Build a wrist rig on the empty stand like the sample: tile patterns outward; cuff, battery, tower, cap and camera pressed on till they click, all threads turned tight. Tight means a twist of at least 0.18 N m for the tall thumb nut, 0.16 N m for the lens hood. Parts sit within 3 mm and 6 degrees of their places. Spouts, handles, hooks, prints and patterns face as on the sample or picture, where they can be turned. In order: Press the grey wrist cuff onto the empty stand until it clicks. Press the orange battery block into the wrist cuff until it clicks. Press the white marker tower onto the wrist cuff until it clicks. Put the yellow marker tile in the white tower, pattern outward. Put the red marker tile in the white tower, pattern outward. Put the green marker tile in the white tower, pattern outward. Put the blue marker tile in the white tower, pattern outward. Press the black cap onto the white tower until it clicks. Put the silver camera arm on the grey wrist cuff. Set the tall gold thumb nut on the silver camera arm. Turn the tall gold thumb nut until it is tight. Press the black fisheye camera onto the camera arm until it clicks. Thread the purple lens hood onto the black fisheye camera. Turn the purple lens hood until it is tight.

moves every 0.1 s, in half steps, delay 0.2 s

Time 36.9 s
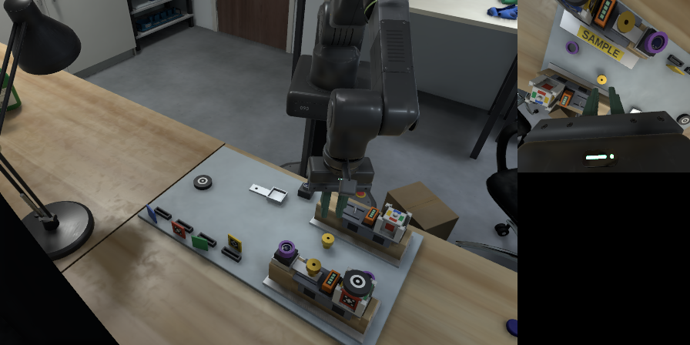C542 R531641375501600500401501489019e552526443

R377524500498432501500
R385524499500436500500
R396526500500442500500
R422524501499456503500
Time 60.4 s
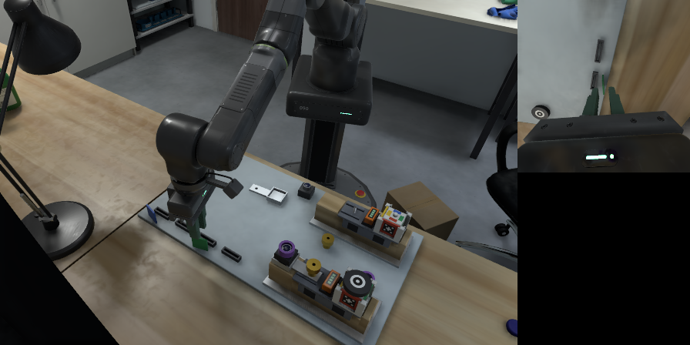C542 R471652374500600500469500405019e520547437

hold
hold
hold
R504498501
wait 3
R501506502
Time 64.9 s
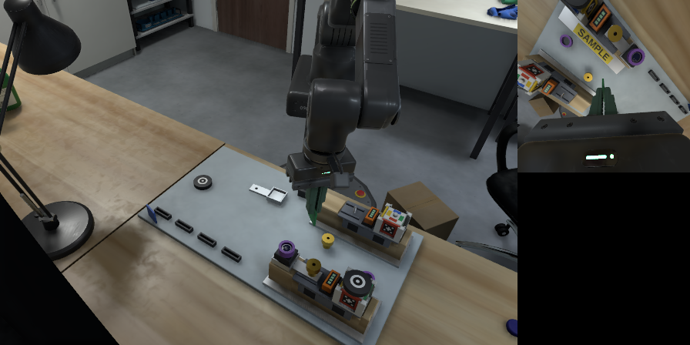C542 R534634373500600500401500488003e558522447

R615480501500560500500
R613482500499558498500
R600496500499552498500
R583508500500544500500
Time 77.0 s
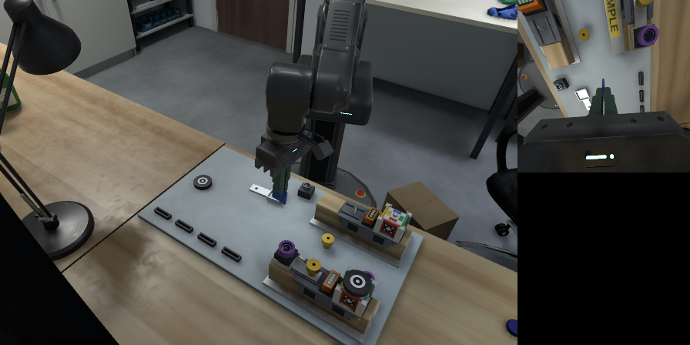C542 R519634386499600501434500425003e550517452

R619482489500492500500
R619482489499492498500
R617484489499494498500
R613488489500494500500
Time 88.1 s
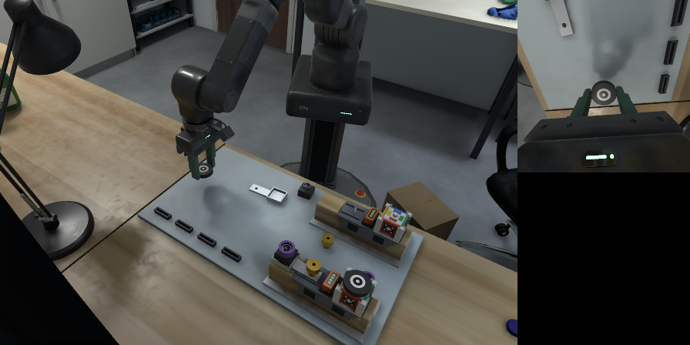C542 R471653423500600500443500418046e519522460

R613478448
R615480448
R614480450
R613480448
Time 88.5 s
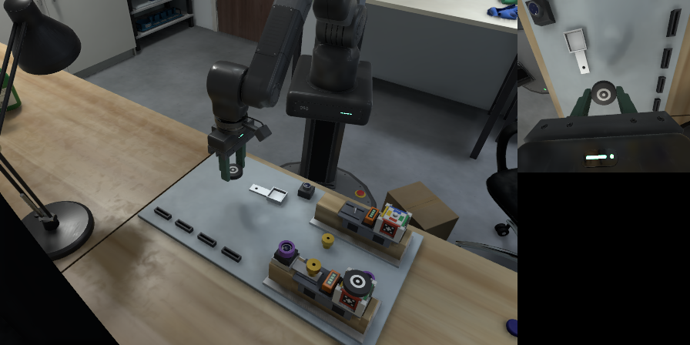C542 R493647412500600501443500418046e534517457

R613478448
R613478448
R613478448
R613480448
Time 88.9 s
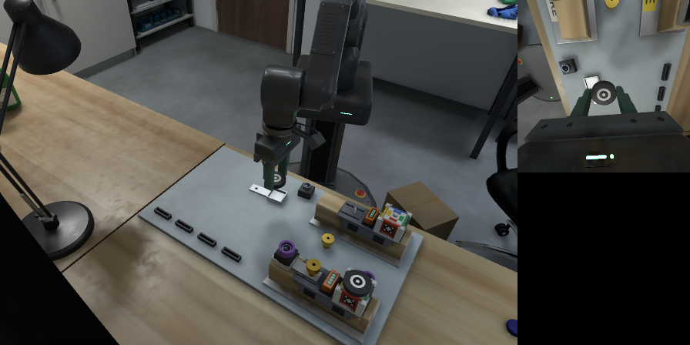C542 R518643401500600501443500418046e549515455

R613480448
R613480448
R611480449
R609480450
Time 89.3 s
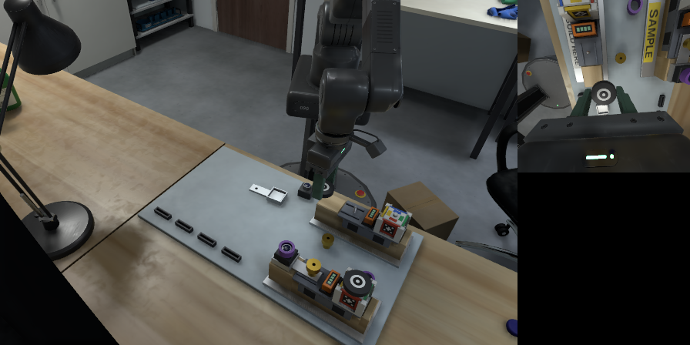C542 R542639389500600501443500418046e562516453

R600486453
R586496460
R557504475
R529508487
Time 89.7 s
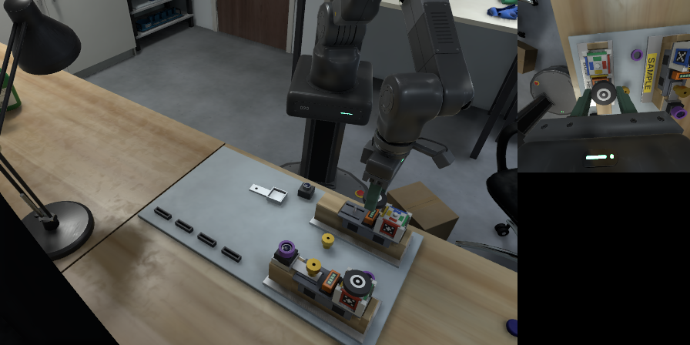C542 R563636380500600501443500418046e571518451

R509504497
hold
hold
hold
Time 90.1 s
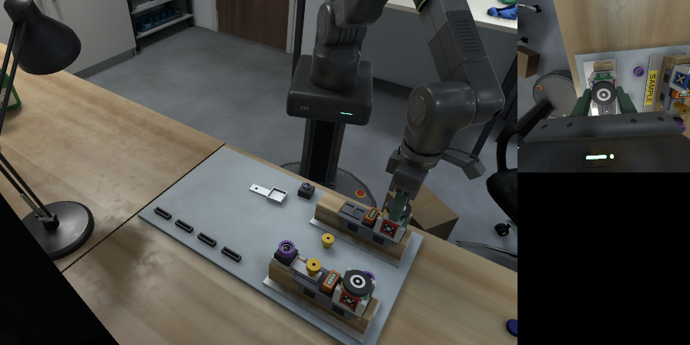C542 R571637375500600501443501418046e575521448

hold
hold
R495498504
hold
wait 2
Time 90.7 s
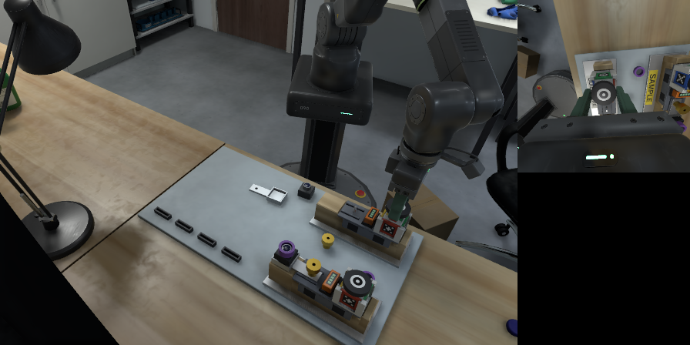C542 R571637376500600500443500418046e575521448

R498504501
R498510501
R498512501
R501510502
R501508502
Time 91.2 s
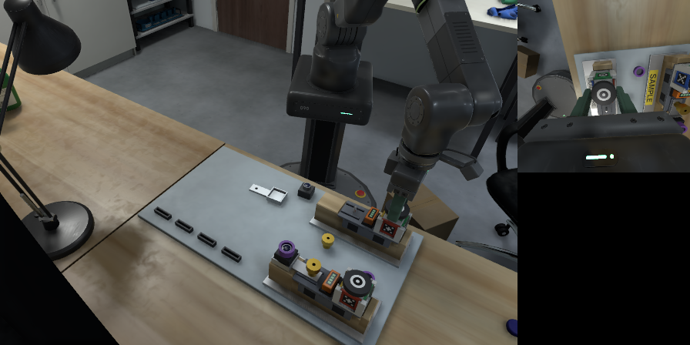C542 R571638376500600501443501418046e575522447

hold
R499500503
R499500504
R497500503
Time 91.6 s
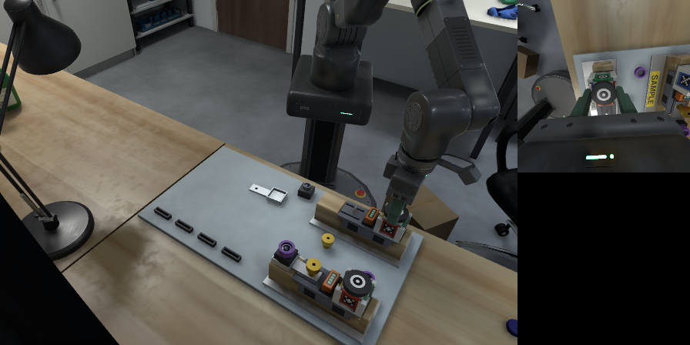C542 R571640376500600501443501418046e575522447

R496500501
hold
R499502503
R499504503
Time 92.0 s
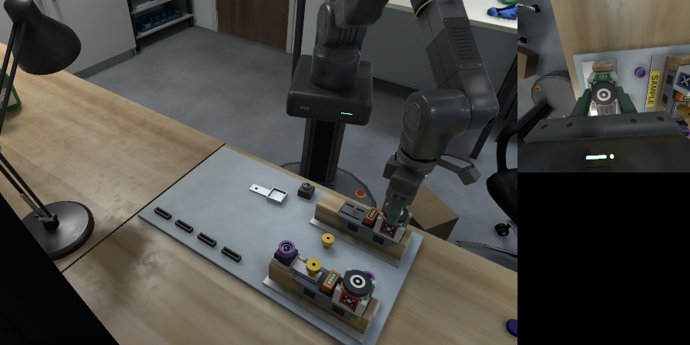C542 R571640376500600500443501418046e575522447

R499508503
R499514503
R499522503
R499528503
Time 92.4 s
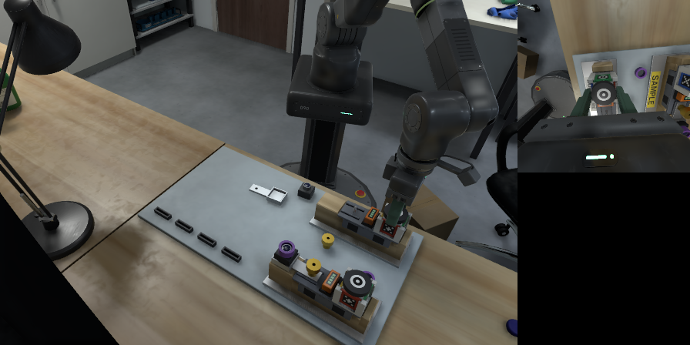C542 R571641376500600500443500418046e575523446

R499532503
hold
hold
R497522503
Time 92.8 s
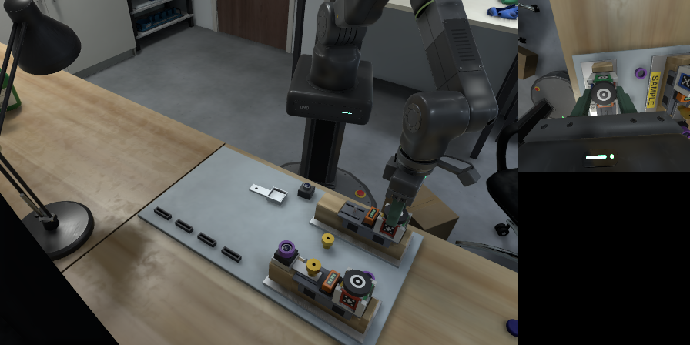C542 R571641376500600500443500418046e575523446

R497512503
R497504503
R497496503
R499494503
hold
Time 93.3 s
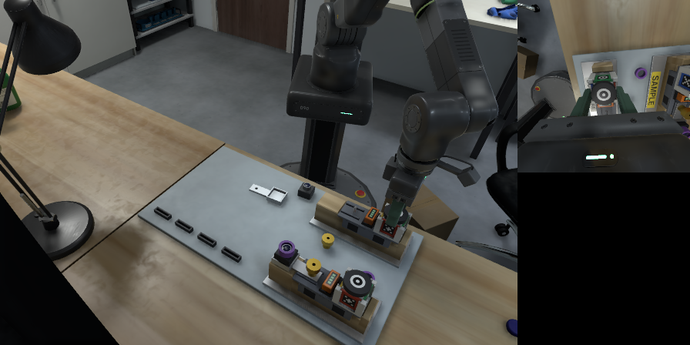C542 R571641376500600500443500418046e575523446

hold
R499494503500500500510
hold
hold
hold
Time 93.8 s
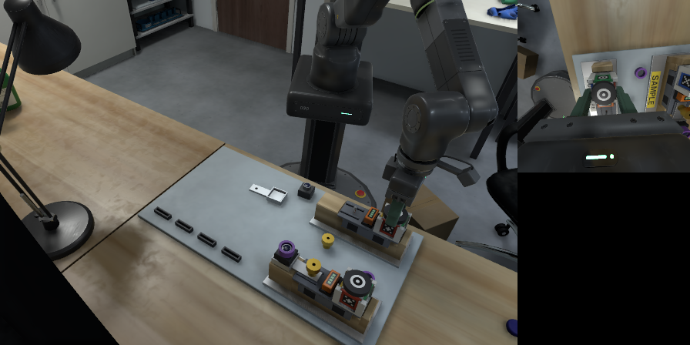C542 R571641376500600500443500418048e575523447

R499494503
R497484503
R485476512
R466474523500498500500
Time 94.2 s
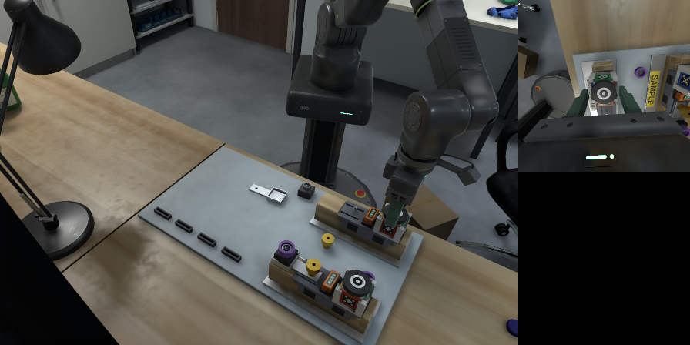C542 R571640376500600500443500418056e575522447

R440484539
R416504556500496500500
R402522565500494500500
R399532568500494500500
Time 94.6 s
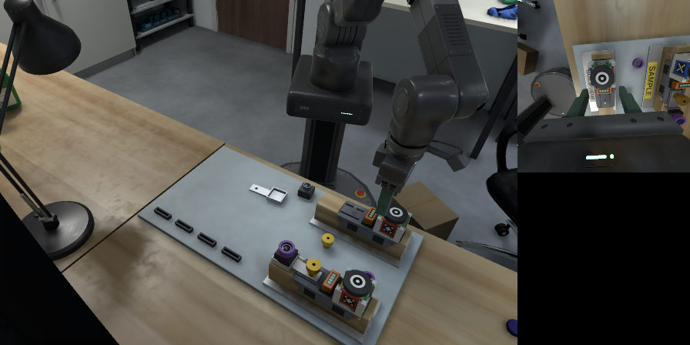C542 R561636382500600500444500417056e568517452

R397536569500496500500
R397538569501496502500
R399536567501494502500
R400536566500494500500
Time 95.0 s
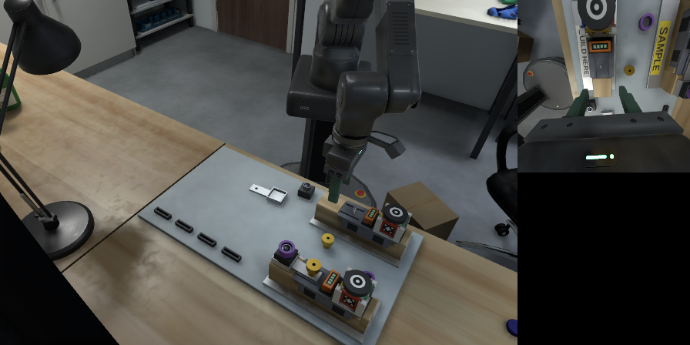C542 R542642394501600500447500415056e560515454

R409538561500496500500
R427542550499496503500
R453538534
R479530518
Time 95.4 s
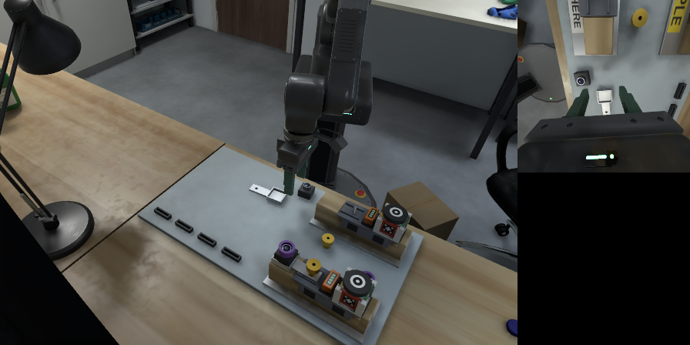C542 R519652409501600500450500413056e545517454

R493518505
hold
R501500502500500500500
hold
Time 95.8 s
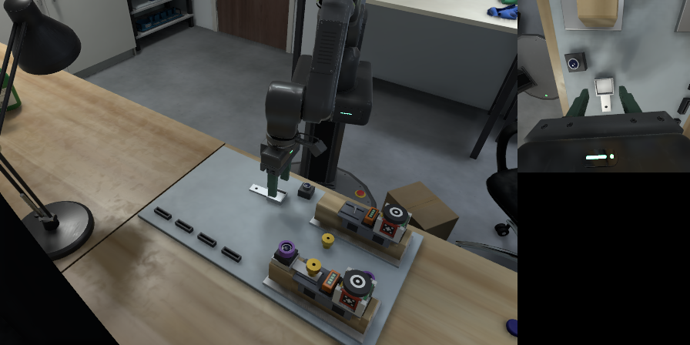C542 R514658412500600500451500413056e542519451

hold
hold
hold
R502500499
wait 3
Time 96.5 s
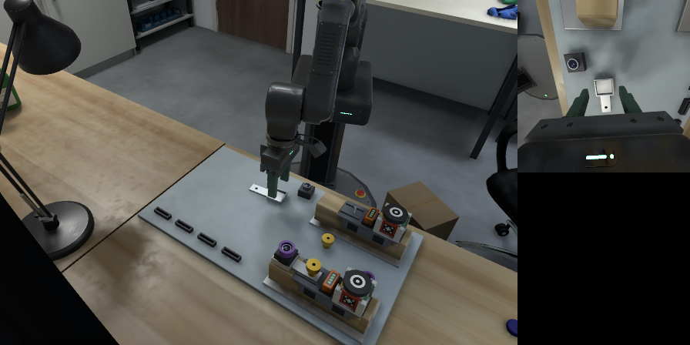C542 R514658412500600500451500413056e542520451

R501506502
R499516503
R498526501
R498532501
R499528503
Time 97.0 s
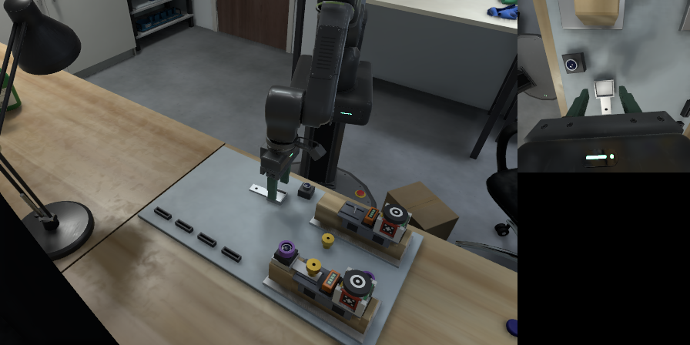C542 R514661412500600500451500413056e541522449

R499518503
R501508502
hold
hold
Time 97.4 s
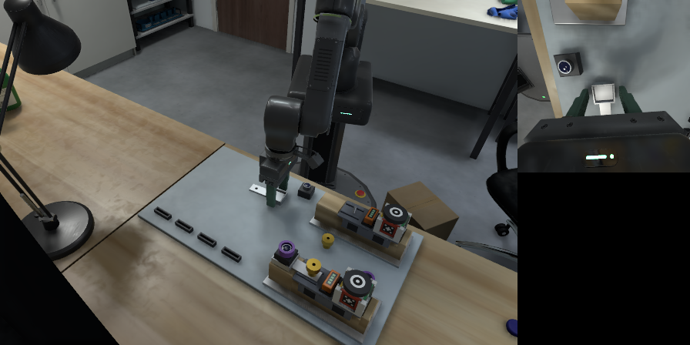C542 R514666412500600500451500413056e540525446

R500498500500500500460
R500498500500500500460
R501498502500500500460
R501498502500500500460
R501498502500500500490
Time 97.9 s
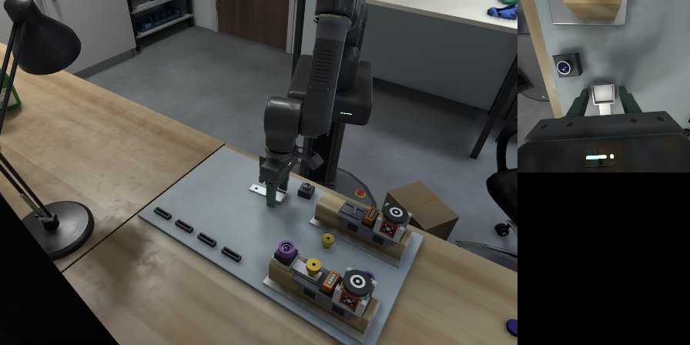C542 R514666412500600500451500413040e540525446

R501498502500500500490
R501498502500500500490
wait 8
R501488502
R501474502
R501454502500502500500
